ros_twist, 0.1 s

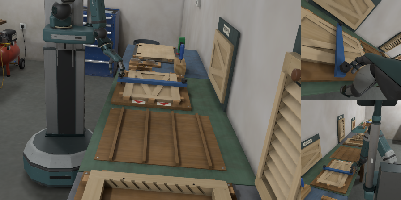R 354 327 65, 0 1 -100, 70 72 1, 53, tips 14 15 124, 24 87 125, 6 79 126. Base. Camera 2174 238 643, -92 15 -37, 13 99 8

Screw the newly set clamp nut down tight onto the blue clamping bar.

twist: {linear: {x: -0.070, y: -0.043, z: -0.009}, angular: {x: -0.07, y: 0.05, z: 0.10}}
gripper: {position: 0.048}
thumb: {thumb_x: 0.000, thumb_y: 0.000, thumb_z: 0.000}
index: {index_x: -0.005, index_y: -0.019, index_z: 0.000}
middle: {middle_x: 0.000, middle_y: 0.000, middle_z: 0.000}
cmd_vel: {linear: {x: 0.000, y: 0.000}, angular: {z: 0.00}}
